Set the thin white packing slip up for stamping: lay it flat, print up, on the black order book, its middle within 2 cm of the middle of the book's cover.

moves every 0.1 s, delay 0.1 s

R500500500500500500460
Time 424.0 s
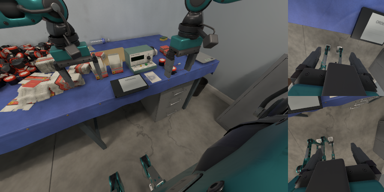C546 R533552334500600500589500546094e595481298 L443556326500600500589500546094e403501263

R499500500501503504460
R497500501502508510460
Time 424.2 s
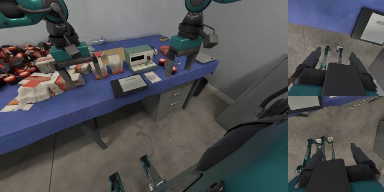C546 R533552334499600500589500545088e595481298 L443556326500600500589500546094e403501263

R497501502502511513460
R496501503502512514460
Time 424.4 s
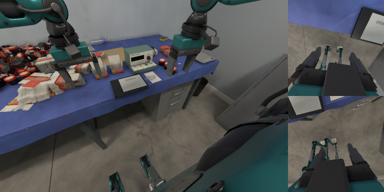C546 R532552335490600502592508538070e599484297 L443556326500600500589500546094e403501263

R496502504502512514460
R496503505502512513464
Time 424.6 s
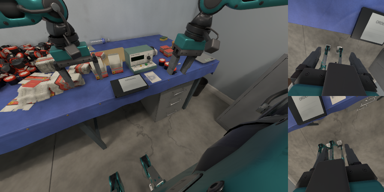C546 R532552335480598505594518530052e604490295 L443556326500600500589500546094e403501263

R496504508502512513500
R495505509502512514500
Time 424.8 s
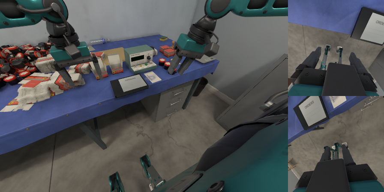C546 R531553337471595509594527521034e608496293 L443556326500600500589500546094e403501263

R494507511503512514500e512527493
R494508514503512514500e507508490
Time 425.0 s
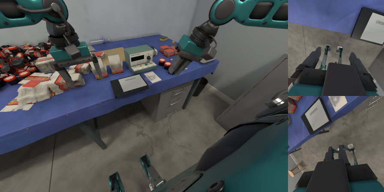C546 R529554339461591514592537513020e612504292 L443556326500600500589500546094e403501263

R494510517502512514500
R494513520502512513500
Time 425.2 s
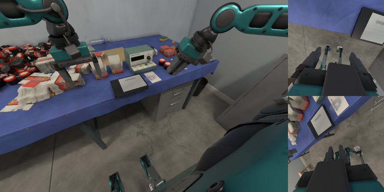C546 R528556342453586520588546506020e614506290 L443556326500600500589500546094e403501263

R493516523502512513500
R492518526503512514500
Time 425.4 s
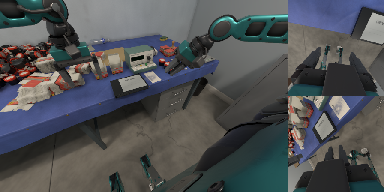C546 R527560347447581525584555499020e614507289 L443556326500600500589500546094e403501263

R492521530503513514500
R491522532502512514500
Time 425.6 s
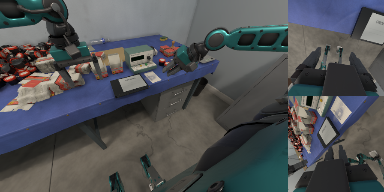C546 R525564353441574532577564492020e614509290 L443556326500600500589500546094e403501263

R491524535502512514500
R491526537503513514500
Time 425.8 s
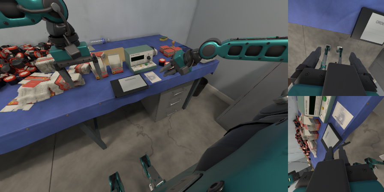C546 R523569360437567539568572487020e614515293 L443556326500600500589500546094e403501263

R491527538503512513500
R491527538503512513500
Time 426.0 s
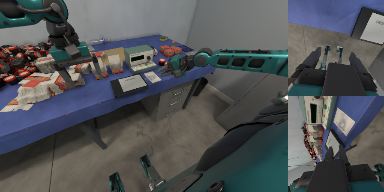C546 R521575369434559546559579482020e613525296 L443556326500600500589500546094e403501263

R492526537502513514500
R493524535502513514500
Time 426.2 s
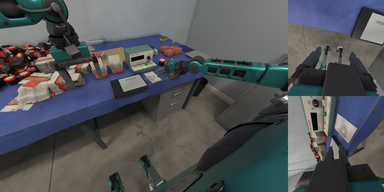C546 R518581377433552553549585479020e610536298 L443556326500600500589500546094e403501263

R495520531503513514500
R496515525503512514500
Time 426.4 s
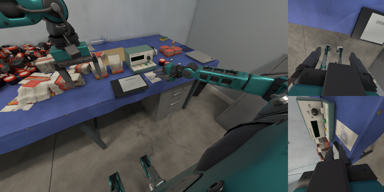C546 R517586384433543560537590476020e606546300 L443556326500600500589500546094e403501263

R499510516502509510500
R501505507501505504500
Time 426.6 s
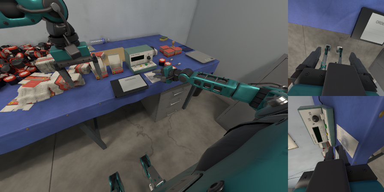C546 R516589389434535566526593476020e602556299 L443556326500600500589500546094e403501263

R501501502
hold
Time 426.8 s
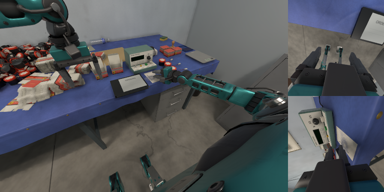C546 R516589390435534568523594476020e600560298 L443556326500600500589500546094e403501263

hold
R501505500
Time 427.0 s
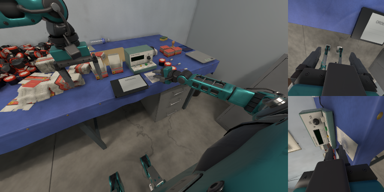C546 R516589390436534569523594475020e600560298 L443556326500600500589500546094e403501263

R501511499
R501515499
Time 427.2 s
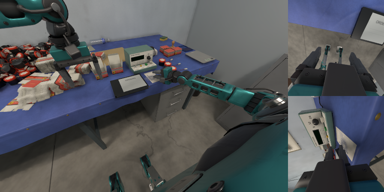C546 R516591390436534569524594475020e600561298 L443556326500600500589500546094e403501263

R501513500
R501508499
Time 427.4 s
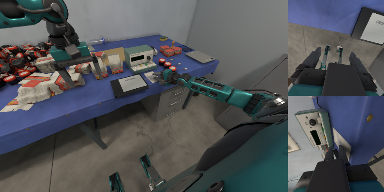C546 R517594390436534568523594475020e599561297 L443556326500600500589500546094e403501263

R502505497
R504505493
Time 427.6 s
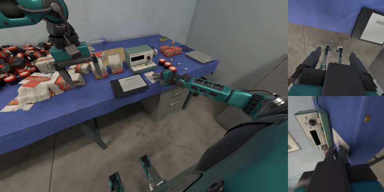C546 R517594390435533569523594476019e599562297 L443556326500600500589500546094e403501264

R507504488
R508505485
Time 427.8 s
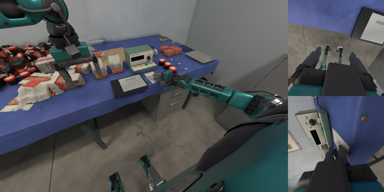C546 R518594388435533569522595476019e600562296 L443556326500600500589500546094e403501264

R508505485
R507505485
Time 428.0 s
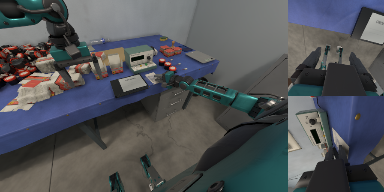C546 R519594385435533569523595476019e602562293 L443556326500600500589500546094e403501264

R507505486
R505505491
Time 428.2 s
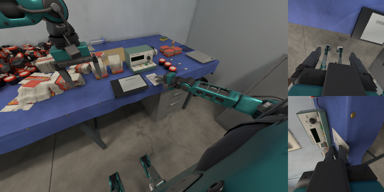C546 R520594382435532569522595477019e603563291 L443556326500600500589500546094e403501264

R503505495
hold
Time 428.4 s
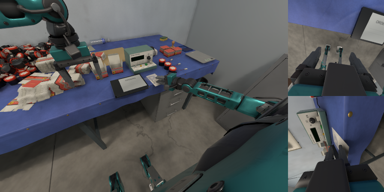C546 R521594381435532569522595477019e604562289 L443556326500600500589500546094e403501264

hold
hold
R501498497499498500500
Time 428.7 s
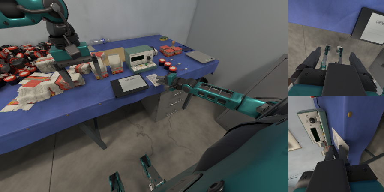C546 R521594381435532569522595477019e605562289 L443556326500600500589500546094e403501264

R502493495501496502500
R506490488504493505500
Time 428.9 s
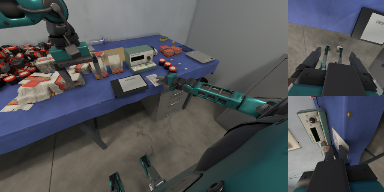C546 R521594380435533568523595476020e605561289 L443556326500600500589500546094e403501263

R510493480506491508500
R513498477507490509500
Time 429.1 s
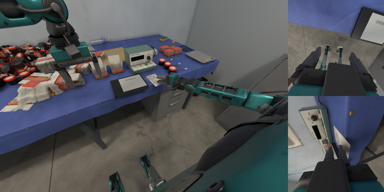C546 R522592378430528566520596480020e609553291 L443556326500600500589500546094e403501263

R513502479507490509500
R510508484507490509500
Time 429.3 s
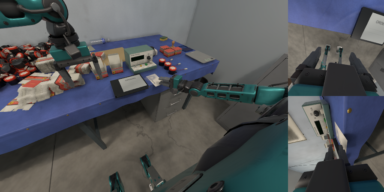C546 R525591373424520562515598487020e611545292 L443556326500600500589500546094e403501263

R505514490507490509500
R501515496506491508500
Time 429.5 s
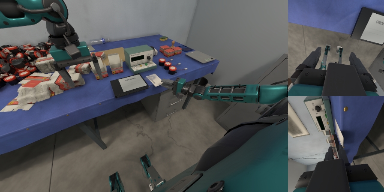C546 R528593369418511557509599493020e612544292 L443556326500600500589500546094e403501263

R499514501504493506500
R495508509502496503500
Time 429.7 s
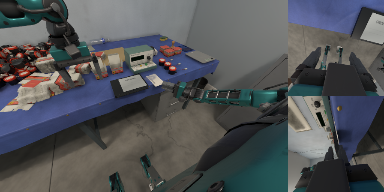C546 R528596368414503551503600498020e609549293 L443556326500600500589500546094e403501263

R491502516501499501480
R492500515
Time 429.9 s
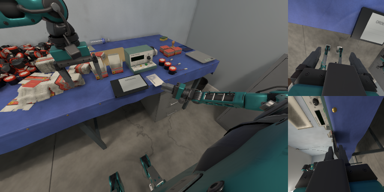C546 R527599370412500548500600500020e607553294 L443556326500600500589500546094e403501263

R495500510
R497500506
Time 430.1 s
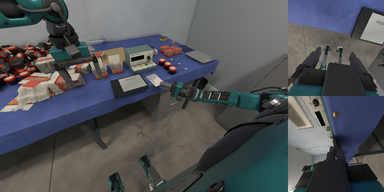C546 R525598373412500548500600500008e604556295 L443556326500600500589500546094e403501263

R499500503
hold
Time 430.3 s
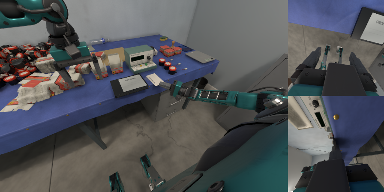C546 R525598375412500548500600500000e604556296 L443556326500600500589500546094e403501263

R500499500
R500494500
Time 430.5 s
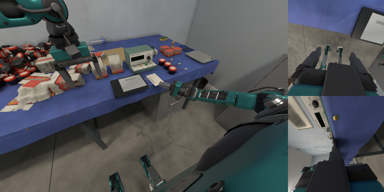C546 R525599375412500548500600500000e604556296 L443556326500600500589500546094e403501263

R500488500
R500481500
